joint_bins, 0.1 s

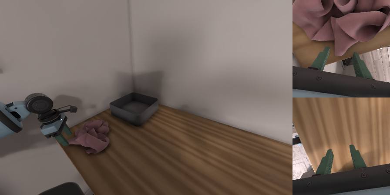R joints 147 49 -83 133 103 -87 -4, 406 -153 924, 21 14 -97, 98 -2 21, 40. L joints 139 118 -94 118 91 -91 -31, 299 576 802, 14 -4 -99, -53 -85 -4, 55. Torso joints 254. Base. Head 35 25. Camera 235 53 1187, 74 52 -42, 57 -82 0

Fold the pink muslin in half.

128 128 128 128 128 128 128 94 131 128 123 127 126 129 129 128 128 128 128 128 128 128
